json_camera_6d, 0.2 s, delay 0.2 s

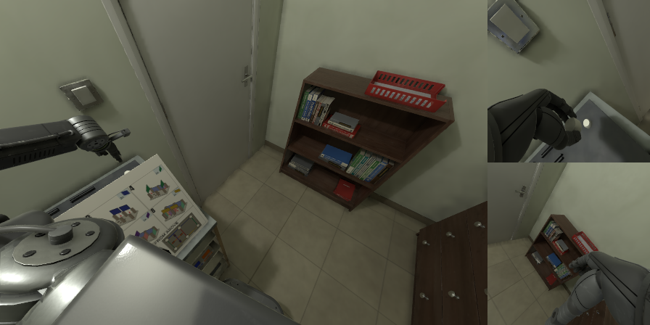R 429 -117 253, 0 66 75, 39 -69 61, 81, tips 13 -11 103, 18 89 104, 3 90 105, -10 90 102, -24 88 86. L -469 -20 606, -1 66 75, 71 53 -46, 18, tips 12 -22 104, 20 -52 106, 5 -54 104, -9 -36 47, -18 -35 43. Base. Head 23 49. Camera 599, 0 -66 -75
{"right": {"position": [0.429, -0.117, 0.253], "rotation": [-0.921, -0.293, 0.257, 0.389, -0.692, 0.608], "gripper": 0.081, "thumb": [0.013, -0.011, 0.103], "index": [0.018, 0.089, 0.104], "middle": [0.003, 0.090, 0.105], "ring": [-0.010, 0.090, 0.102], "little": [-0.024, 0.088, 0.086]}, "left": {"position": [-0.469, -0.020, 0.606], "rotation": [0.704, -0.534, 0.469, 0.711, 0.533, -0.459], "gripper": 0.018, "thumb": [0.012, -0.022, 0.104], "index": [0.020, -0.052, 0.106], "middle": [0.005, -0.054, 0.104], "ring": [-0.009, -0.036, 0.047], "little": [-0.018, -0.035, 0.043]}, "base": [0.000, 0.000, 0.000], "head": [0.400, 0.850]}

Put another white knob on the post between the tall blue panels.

{"right": {"position": [0.430, -0.117, 0.253], "rotation": [-0.921, -0.293, 0.256, 0.389, -0.691, 0.609], "gripper": 0.081, "thumb": [0.013, -0.010, 0.103], "index": [0.018, 0.089, 0.104], "middle": [0.003, 0.090, 0.105], "ring": [-0.011, 0.090, 0.102], "little": [-0.024, 0.088, 0.086]}, "left": {"position": [-0.469, -0.020, 0.606], "rotation": [0.704, -0.534, 0.469, 0.711, 0.533, -0.459], "gripper": 0.003, "thumb": [0.014, -0.040, 0.099], "index": [0.018, -0.041, 0.102], "middle": [0.005, -0.047, 0.102], "ring": [-0.009, -0.035, 0.047], "little": [-0.018, -0.034, 0.043]}, "base": [-0.028, 0.002, 0.088], "head": [0.400, 0.850]}
